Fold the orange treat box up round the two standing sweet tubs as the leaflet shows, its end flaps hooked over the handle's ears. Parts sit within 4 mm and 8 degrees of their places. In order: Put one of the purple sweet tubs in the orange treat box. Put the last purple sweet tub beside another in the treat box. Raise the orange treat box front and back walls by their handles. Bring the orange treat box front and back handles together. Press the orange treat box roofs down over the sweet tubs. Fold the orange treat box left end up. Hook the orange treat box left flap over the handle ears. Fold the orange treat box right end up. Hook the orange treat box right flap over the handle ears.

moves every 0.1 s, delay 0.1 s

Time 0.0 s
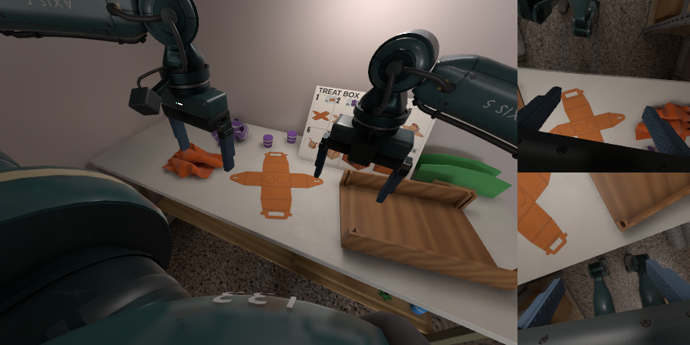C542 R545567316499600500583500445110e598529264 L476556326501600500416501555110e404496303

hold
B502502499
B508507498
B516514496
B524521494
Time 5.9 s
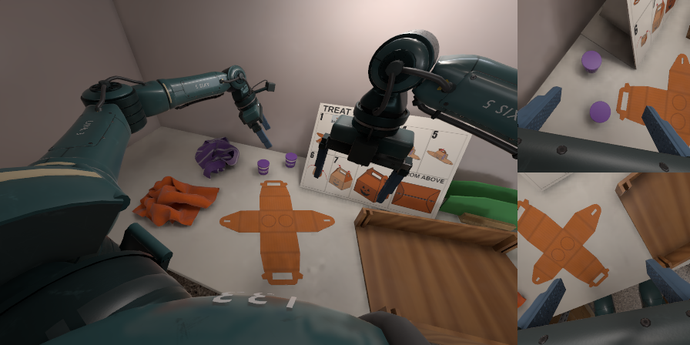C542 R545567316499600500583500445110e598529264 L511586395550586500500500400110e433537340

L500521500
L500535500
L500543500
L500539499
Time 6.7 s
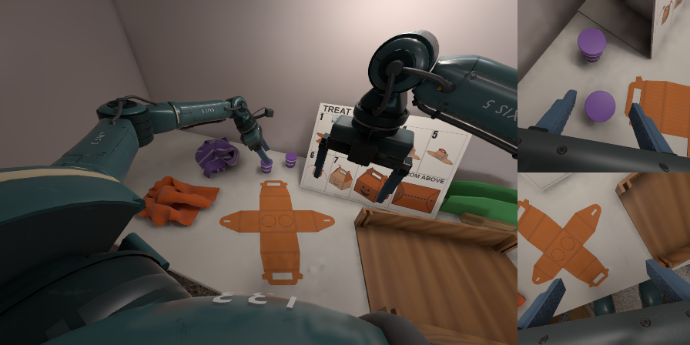C542 R545567316499600500583500445110e598529264 L511607395550586500501500400072e434545340

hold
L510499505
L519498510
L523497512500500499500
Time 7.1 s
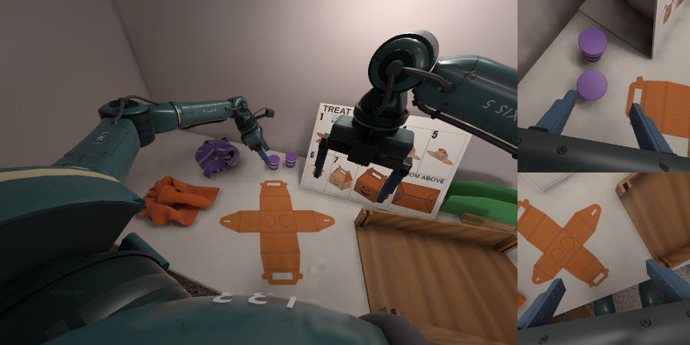C542 R545567316500600500583500445110e598529264 L512607396550587501501500400072e436545340

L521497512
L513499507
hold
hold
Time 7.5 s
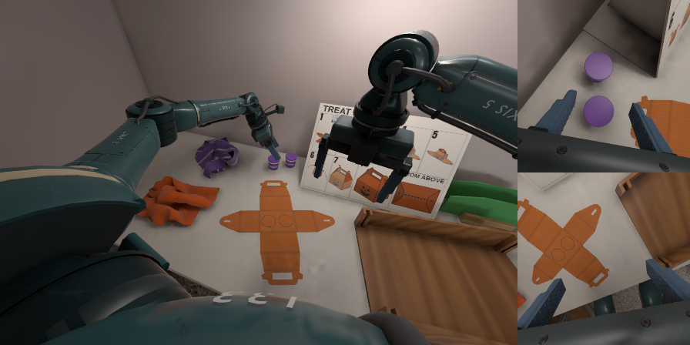C542 R545567316499600500583500445110e598529264 L521606400550586500501500400072e446546342

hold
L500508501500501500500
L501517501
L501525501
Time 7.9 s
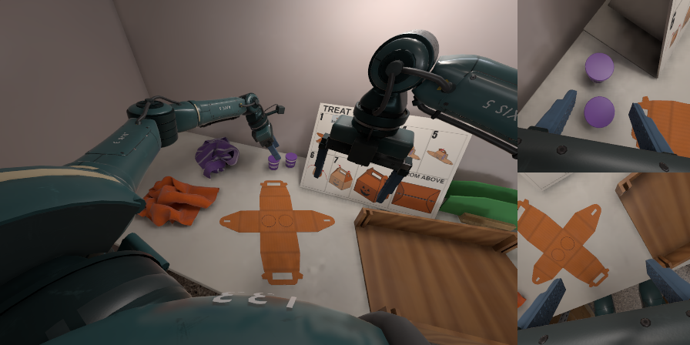C542 R545567316499600500583500445110e598529264 L521607400550586500501500400072e447547342

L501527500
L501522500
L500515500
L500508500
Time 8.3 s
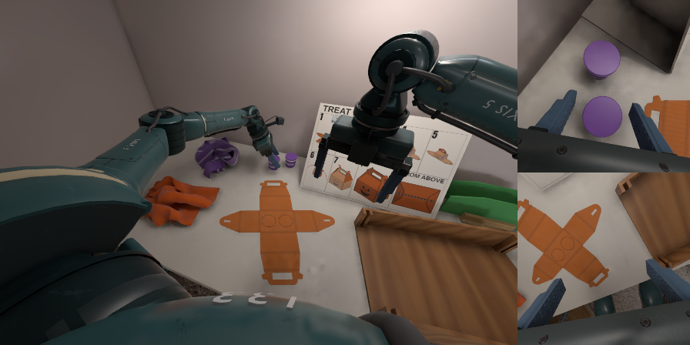C542 R545567316499600500583500445110e598529264 L521618400550586500500500400072e450552342

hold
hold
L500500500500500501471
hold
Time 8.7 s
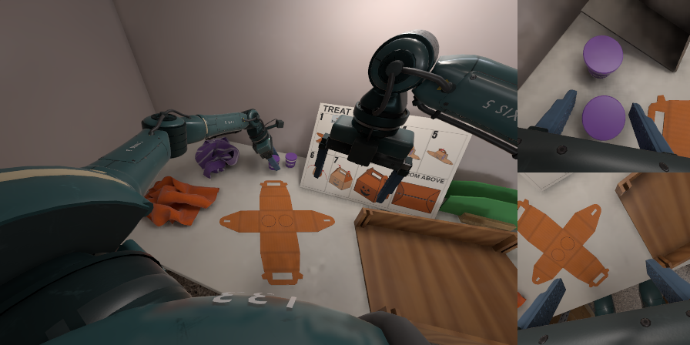C542 R545567316499600500583500445110e598529264 L521620401550587500500500400072e451553342

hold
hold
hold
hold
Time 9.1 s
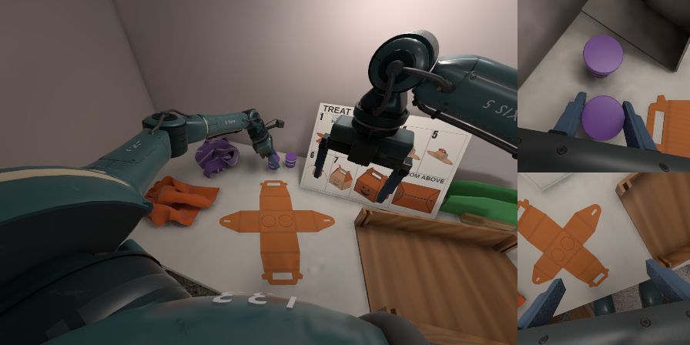C542 R545567316499600500583500445110e598529264 L521620401549587500500500400047e451553342

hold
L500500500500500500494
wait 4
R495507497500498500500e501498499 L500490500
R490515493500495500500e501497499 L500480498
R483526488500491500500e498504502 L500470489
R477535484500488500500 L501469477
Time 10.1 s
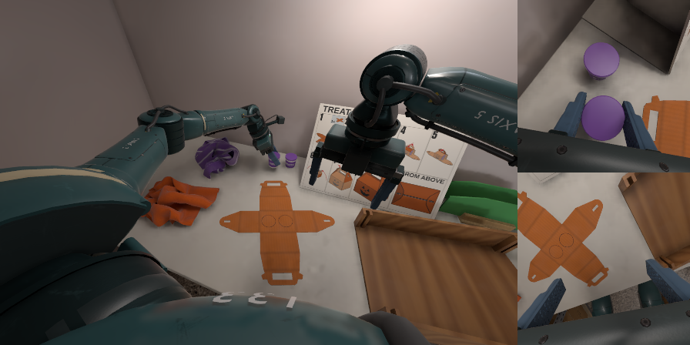C542 R543572314500600500586500449110e598529264 L521614400550587500500500400047e449551342

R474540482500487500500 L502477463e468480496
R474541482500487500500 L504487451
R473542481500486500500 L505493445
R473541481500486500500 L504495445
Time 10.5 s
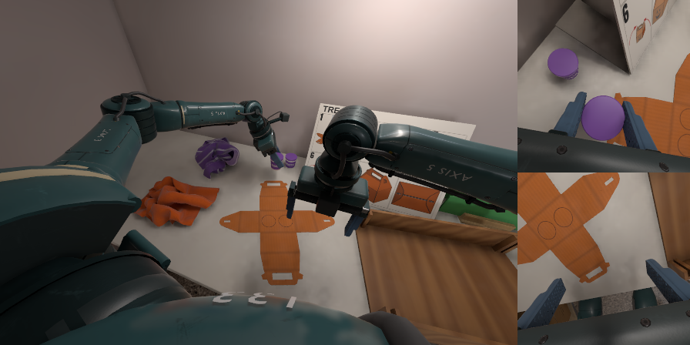C542 R531589306500600500594500467110e596536266 L522606383550587501500501400047e436543341

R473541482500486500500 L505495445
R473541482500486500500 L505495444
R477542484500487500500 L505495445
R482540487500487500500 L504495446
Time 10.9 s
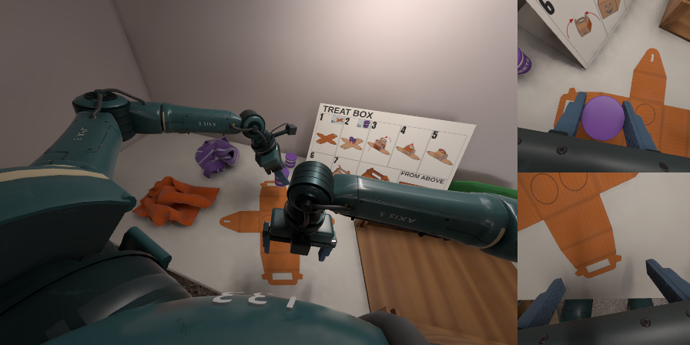C542 R520607298500600500599500487110e590545270 L524603359550587501500500400047e427540338

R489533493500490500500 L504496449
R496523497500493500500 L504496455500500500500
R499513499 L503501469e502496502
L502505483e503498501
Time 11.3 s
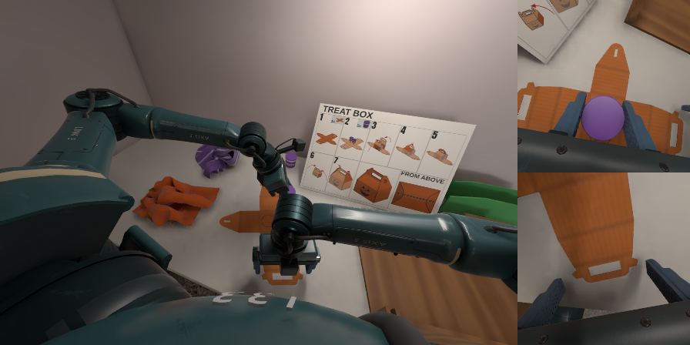C542 R516620295501600500600499500110e586552271 L526602338550587501500501400047e425540337

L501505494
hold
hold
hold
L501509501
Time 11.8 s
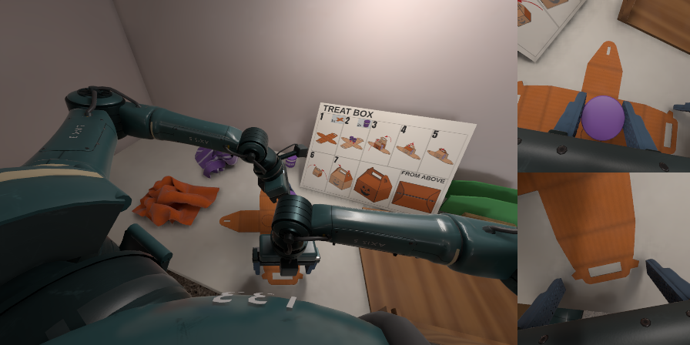C542 R516619295500600500600500500110e586553271 L527603336550587500500500400047e426539337

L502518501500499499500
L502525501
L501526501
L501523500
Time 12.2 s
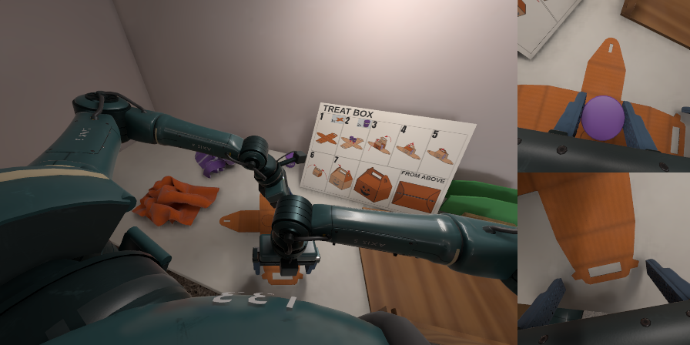C542 R516619295500600500600500500110e586553271 L527609336550586501501500400047e427542337

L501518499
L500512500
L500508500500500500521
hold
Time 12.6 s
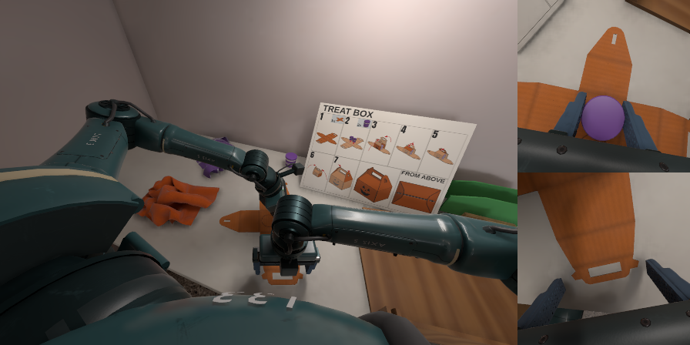C542 R516619295500600500600500500110e586553271 L527618336550586501501500400047e429545338

hold
L500500500
hold
hold
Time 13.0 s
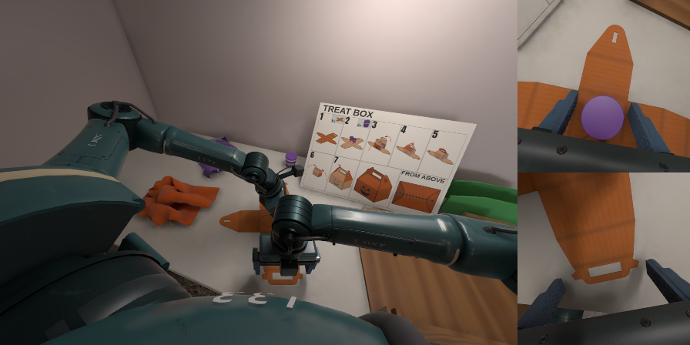C542 R516619295500600500600500500110e586553271 L527619336550586501501500400068e429546338

L500490500500499500500
L500478500
L500463501500498500500e495482499
L500453503500496500500
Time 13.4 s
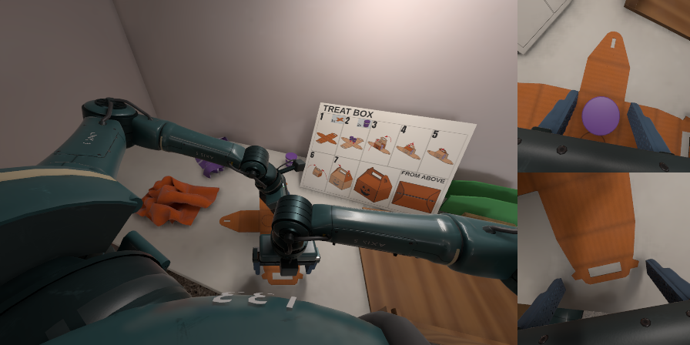C542 R516619295500600500600500500110e586553271 L527612336550586501502500400068e428544338

L502449511500495500500
L503454521500496501504
L506468536500496501500
L509482548500496500500
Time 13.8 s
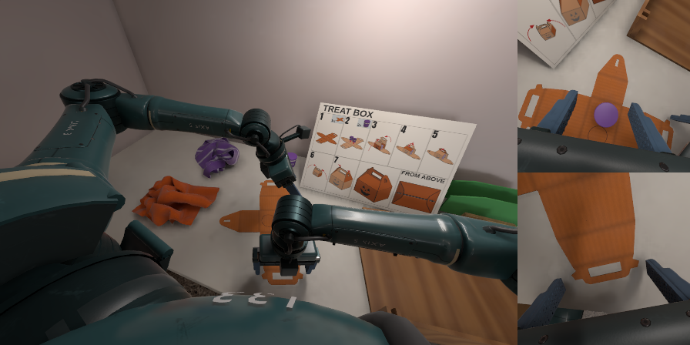C542 R516619295500600500600500500110e586553271 L528592343550587505509500400072e426536337

L510493554500496500500
L509498556500496500500e520498507
L509501556500496500500
L510500556500496500500
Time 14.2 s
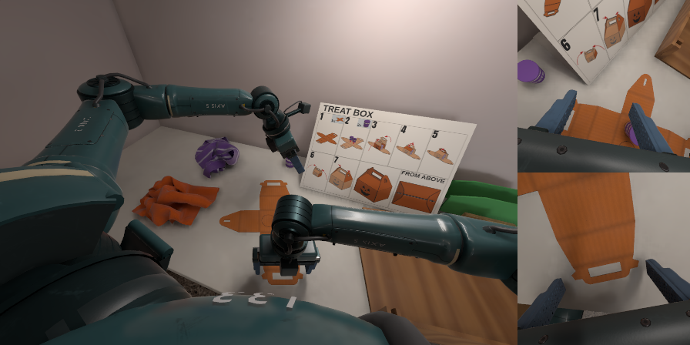C542 R516619295500600500600500500110e586553271 L532589366549587507515500401072e433535339

L509501556501496500500
L509501556501495500500
L509508554501495500500
L509515551501495500500
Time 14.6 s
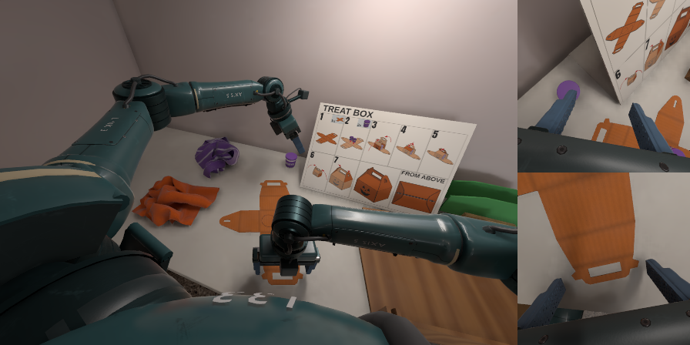C542 R516619295500600500600500500110e586553271 L536589390549587510521499402072e445537342

L507528539501495500500
L504536525501496500500
L502535513501497500500
L501527505501497500500
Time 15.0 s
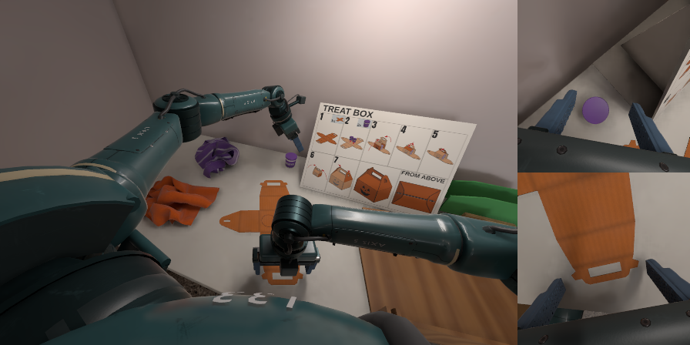C542 R516619295500600500600500500110e586553271 L539601404548587513526499404072e460543343

L500514501
L499505500
hold
hold
L500508500
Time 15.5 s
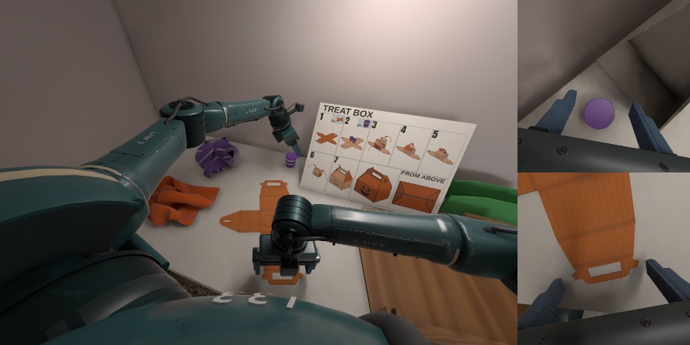C542 R516619295500600500600500500110e586553271 L539606405548587514528500404072e462547343

L500517500
L500524500
L500525500
L500521500
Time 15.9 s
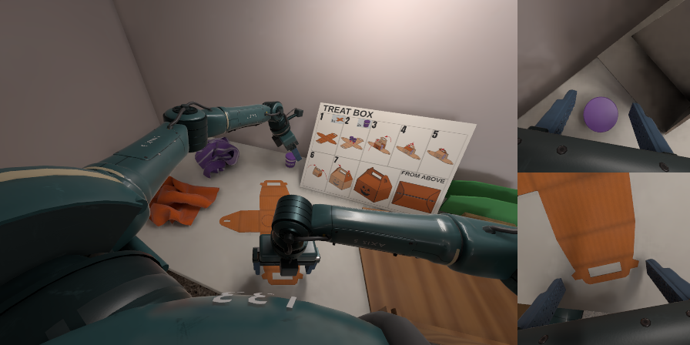C542 R516619295500600500600500500110e586553271 L539614405548587514528500404072e464552342

L500515500
L500507500
L500503500
hold
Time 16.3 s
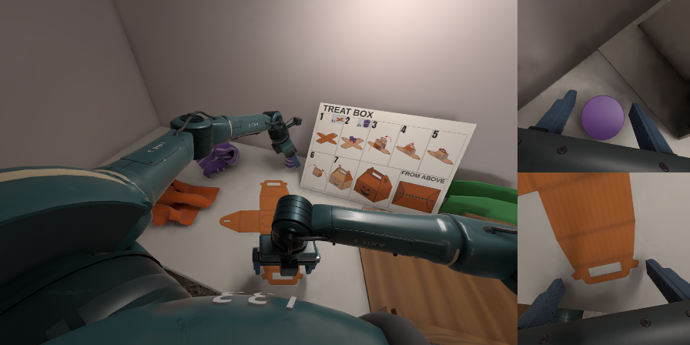C542 R516619295500600500600500500110e586553271 L539619405548587514528500404072e465554341

L500500500500500500471
hold
hold
hold
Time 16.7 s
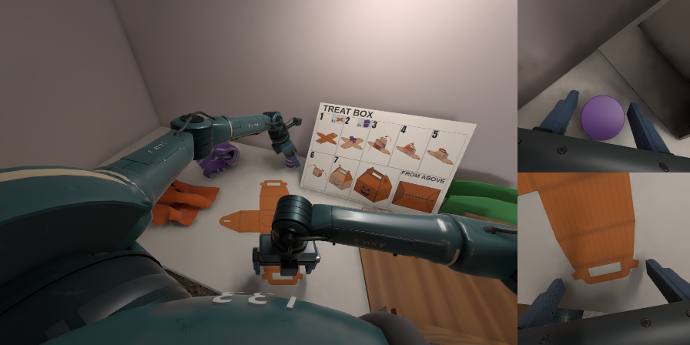C542 R516619295500600500600500500110e586553271 L539620405548587514528500404058e465554341

hold
hold
hold
L500500500500500500494
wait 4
L500491500500501500500
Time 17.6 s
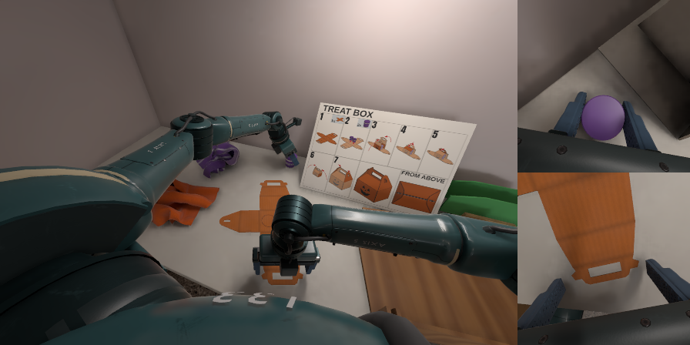C542 R516619295500600500600500500110e586553271 L539620405548587514528500404047e465554341

L499481499500502500500
L497472491500504500500
L493470480499505500500
L487477468499505500500e458480501
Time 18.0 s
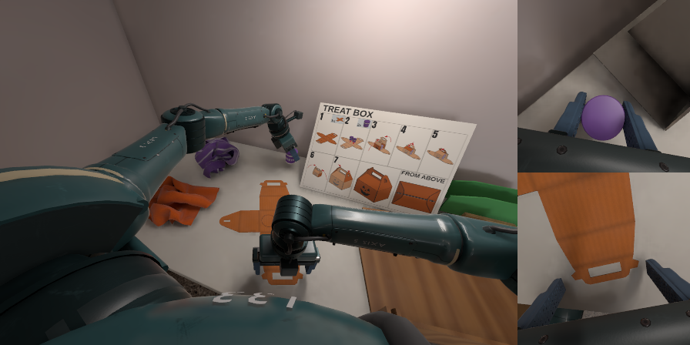C542 R516619295500600500600500500110e586553271 L538611402548587513524500403047e461550342

L483487456500505500500e452483498
L481494450499505500500e452488494
L481496449499505500500e457490492
L481497449499505500500
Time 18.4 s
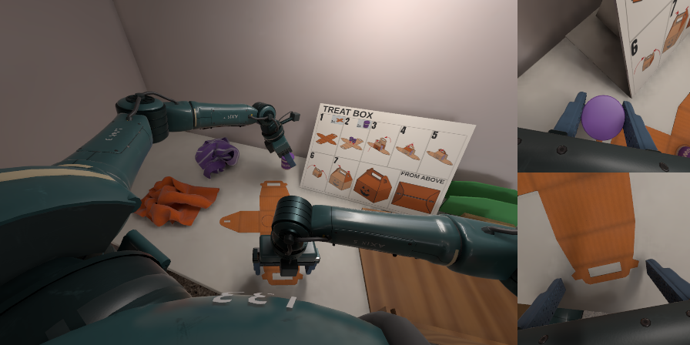C542 R516620295500600500600500500110e586553271 L531606384549587509518500402047e443543342

L482496449499506500500
L482496449499506500500
L481496449499505500500
L481496450499505500500
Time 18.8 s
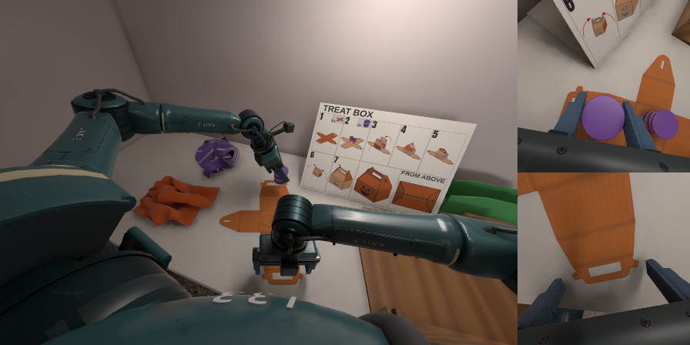C542 R516619295500600500600500500110e586553271 L523603362550586505510500400047e427540337

L482497450499505500500
L483497454499505500500
L485498460500504500500
L490502473500503500500
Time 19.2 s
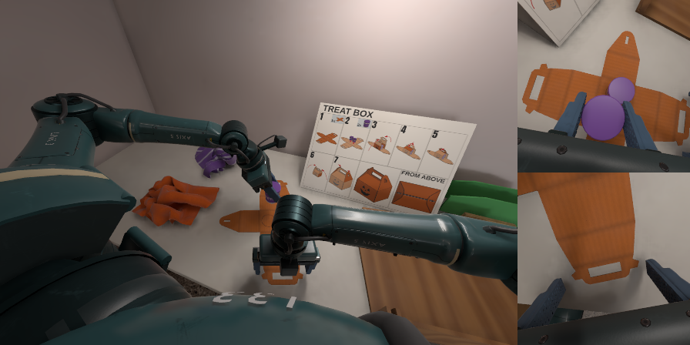C542 R516619295500600500600500500110e586553271 L515602342550586502503500400047e415540331

L495506485
L499505495499501500500
hold
L500500500
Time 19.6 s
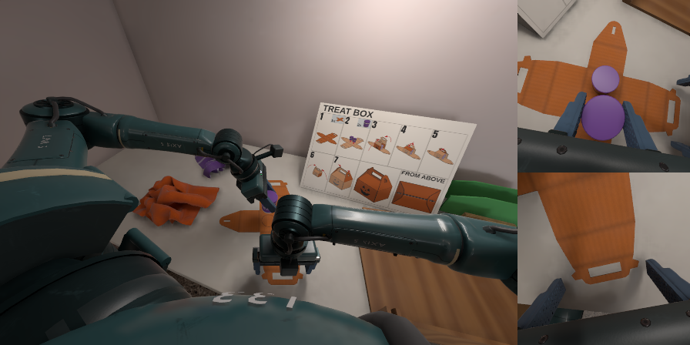C542 R516619295500600500600500500110e586553271 L513603336551586500501499400047e412541329

hold
L500501500
L500508500501500501500e502499502
L501517500e506501504
L502523500e506505504
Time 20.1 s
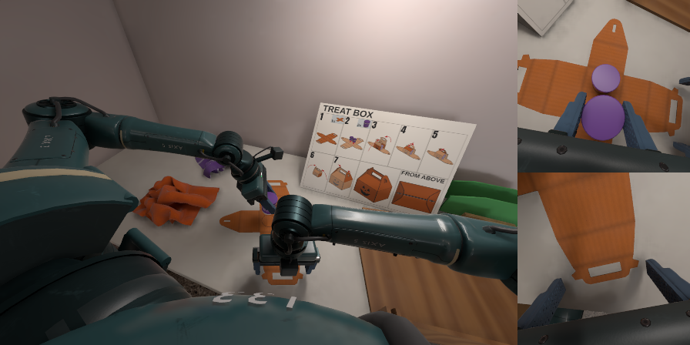C542 R516620295500600500600500500110e586553271 L513606336550587501501500400047e413541329

L501526500e506506504
L501522500e505506503
L501516500
L500511500
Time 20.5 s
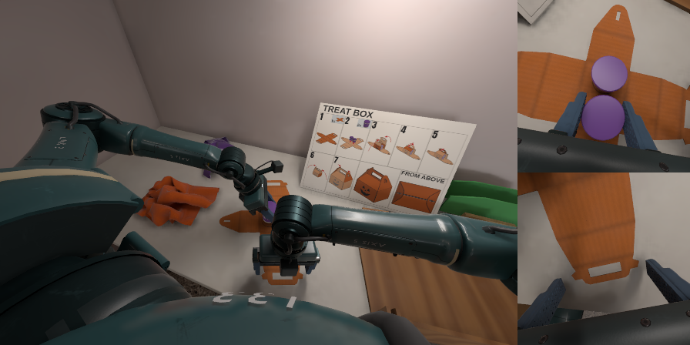C542 R516620295500600500600500500110e586553271 L514616336550587501501500400047e415544331

L500508500500500500521
hold
L500501500
hold
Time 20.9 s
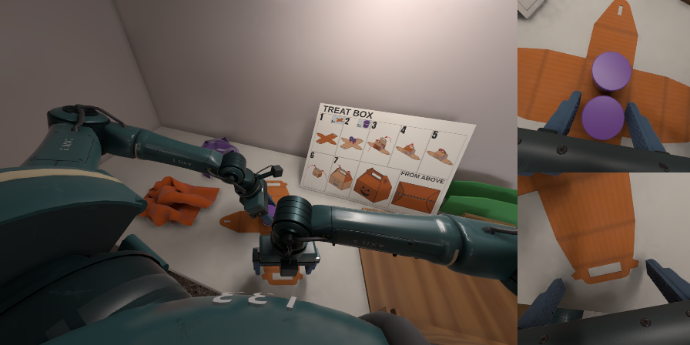C542 R516620295500600500600500500110e586553271 L514619336550587501501500400065e416545332

hold
hold
L500496500501503501500
L499491500502507502500
L499485500503512503500
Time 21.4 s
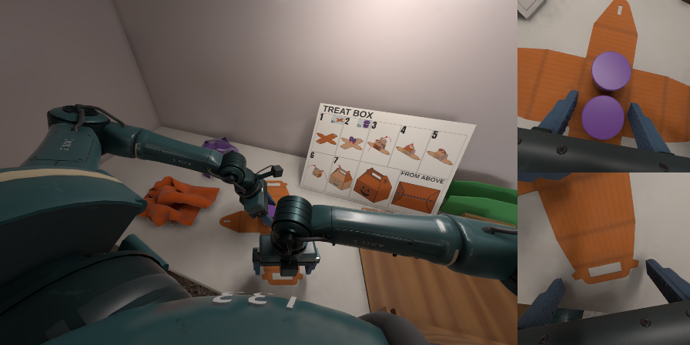C542 R516620295500600500600500500110e586553271 L514618336549587500499501400068e416545332

L499481500504515504500
L500481502504517504500
L500483505504517505500
L500487509504517505500
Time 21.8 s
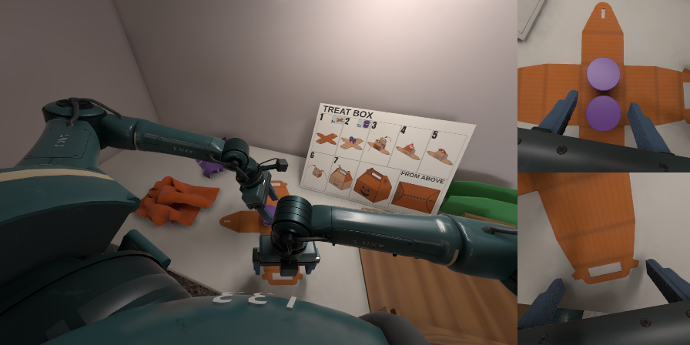C542 R516620295500600500600500500110e586553271 L513611336544590495478506403068e417542332

L500491512505517505540
L501495515505518504540
L502498518504518505540
L502501521504517505540e517495509
